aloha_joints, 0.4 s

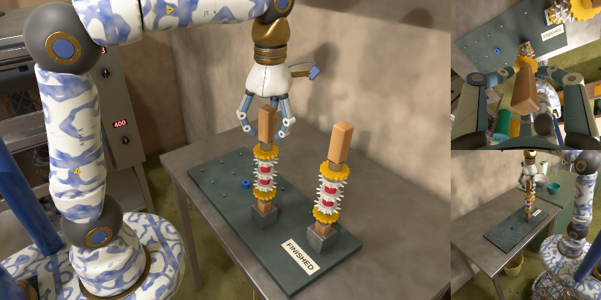R joints -1 4 -10 89 1 86 134, 443 -58 319, 0 0 -100, -80 -60 0, 47, tips 0 -31 146, 27 16 147, -27 16 146. Torso joints 572. Base. Camera 94 -488 661, 40 71 -58, 85 -52 -5
[-0.010, 0.078, -0.176, 1.557, 0.018, 1.507, 2.336, 0.33, 0.000, -0.031, 0.146, 0.027, 0.016, 0.147, -0.027, 0.016, 0.146, 0.572, 0.000, 0.000, 0.000]

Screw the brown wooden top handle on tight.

[0.023, 0.081, -0.139, 1.553, 0.014, 1.511, 1.488, 0.33, 0.000, -0.031, 0.146, 0.027, 0.016, 0.146, -0.027, 0.016, 0.146, 0.572, 0.000, 0.000, 0.000]
